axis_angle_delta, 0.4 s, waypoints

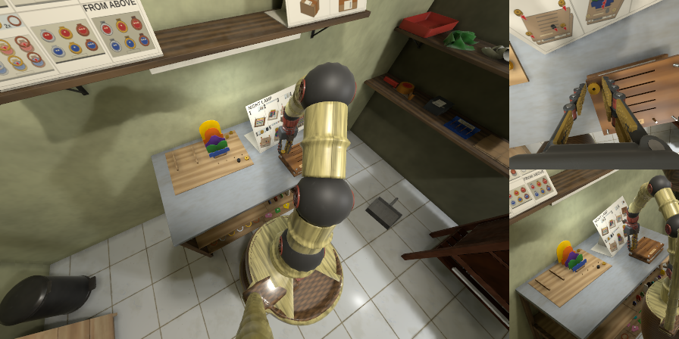R 507 -302 82, 0 0 -100, -22 -97 0, 33. Base. Camera 38 154 870, 46 -26 -85, -49 -87 0

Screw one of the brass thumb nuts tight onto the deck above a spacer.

position: 0.0 0.2 0.0; rotation: -0.01 0.00 1.00 54.3
base: 0.0 0.0 0.0
